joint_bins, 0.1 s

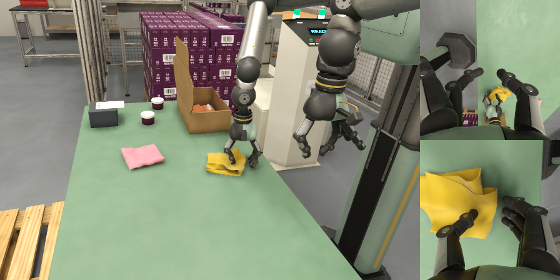R joints 85 3 -129 74 -49 9 0, 518 -18 22, -6 6 -100, -96 26 7, 44, tips 0 -32 145, 23 30 147, 0 30 147, -23 29 147. L joints 115 52 -125 115 -71 8 -30, 474 296 240, -1 1 -100, 100 1 -1, 24, tips 0 22 145, 23 -103 129, 0 -20 147, -23 -102 129. Torso joints 894. Base. Camera 874 817 587, -24 -84 -48, -97 25 4

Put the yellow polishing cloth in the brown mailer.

129 130 128 133 129 124 128 90 128 128 128 128 128 128 128 128 128 128 128 128 128 128 128 128 128 128 128 49 128 128 128 128 128 128 128 128 128 128 128 128 128 128 128 128
